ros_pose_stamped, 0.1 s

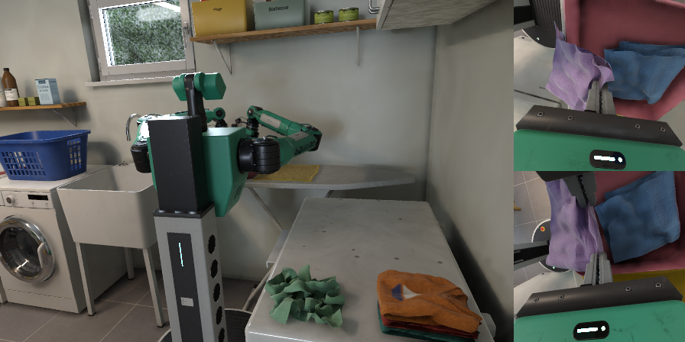R 615 1 165, -13 29 -95, 99 0 -14, 2. L 613 99 162, -14 -27 -95, 99 0 -15, 2. Base. Camera -1147 -572 551, 93 27 -26, 27 -96 -6
right_pose: {position: {x: 0.6154, y: 0.0009, z: 0.1649}, orientation: {x: -0.706, y: -0.690, z: -0.053, w: 0.150}}
right_gripper: {position: 0.0025}
left_pose: {position: {x: 0.6131, y: 0.0985, z: 0.1620}, orientation: {x: 0.693, y: 0.705, z: -0.147, w: 0.043}}
left_gripper: {position: 0.0025}
base: {forward: 0.0000, left: 0.0000, turn_left: 0.000}

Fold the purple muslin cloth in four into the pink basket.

right_pose: {position: {x: 0.6395, y: 0.0010, z: 0.1592}, orientation: {x: -0.707, y: -0.688, z: -0.040, w: 0.160}}
right_gripper: {position: 0.0024}
left_pose: {position: {x: 0.6369, y: 0.0996, z: 0.1575}, orientation: {x: 0.691, y: 0.706, z: -0.155, w: 0.031}}
left_gripper: {position: 0.0019}
